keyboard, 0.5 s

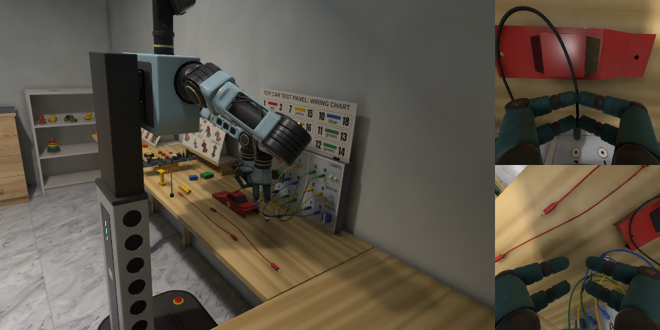R 68 481 1043, 0 100 0, -2 0 100, 18, tips 19 -17 109, 19 17 109, -19 17 109, -19 -17 109. L 22 533 1289, -1 100 0, -60 0 80, 0, tips 19 7 109, 19 -7 109, -19 -9 109, -19 9 109. Base. Camera 593, 2 31 95, 100 -5 0

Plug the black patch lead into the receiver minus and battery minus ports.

L> d14 f9 w10 e1
